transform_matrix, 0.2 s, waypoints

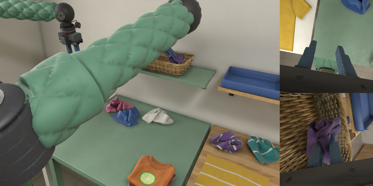R 997 -175 1220, 11 -76 -64, -6 -64 76, 12. L 683 232 1230, 14 -1 -99, 0 -100 1, 40. Base. Camera -31 -546 1558, 77 43 -46, 50 -87 3
right matrix: 0.992 -0.061 0.114 0.997 0.048 -0.644 -0.764 -0.175 0.120 0.763 -0.635 1.220; gripper: 0.012
left matrix: 0.990 -0.005 0.139 0.683 -0.004 -1.000 -0.008 0.232 0.139 0.007 -0.990 1.230; gripper: 0.040
base: 0.000 0.000 0.000

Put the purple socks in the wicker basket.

right matrix: 0.993 -0.058 0.101 0.997 0.048 -0.586 -0.809 -0.173 0.106 0.808 -0.579 1.217; gripper: 0.006
left matrix: 0.990 -0.020 0.139 0.684 -0.019 -1.000 -0.007 0.232 0.139 0.004 -0.990 1.230
